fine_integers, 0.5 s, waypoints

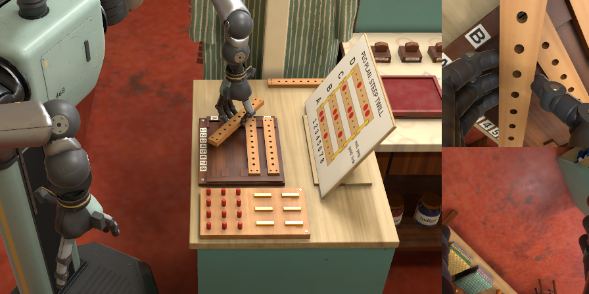R 421 -382 282, 0 0 -100, 0 100 0, 126, tips 0 -75 145, 23 74 147, 0 74 147, -23 74 147. L 397 381 45, 5 -1 -100, 98 -19 5, 26, tips 0 23 144, 23 -21 146, 0 -21 146, -23 -21 147. Base. Camera 1007 -999 1300, -32 67 -67, 90 44 1
42098,-38158,28202,13,-31369,-18,12610,0,-7535,14507,2303,7368,14672,0,7367,14672,-2303,7366,14673,39696,38086,4529,23979,19701,538,2614,0,2297,14402,2303,-2095,14610,0,-2087,14588,-2303,-2054,14652,0,0,0

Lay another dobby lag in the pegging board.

42110,-38173,28187,14,-31373,-25,12610,0,-7528,14510,2303,7360,14675,0,7360,14675,-2303,7360,14675,41564,31314,4288,17351,25554,1230,1131,0,-123,13387,2303,-784,14167,0,-879,14203,-2303,-543,14149,-4,0,-1
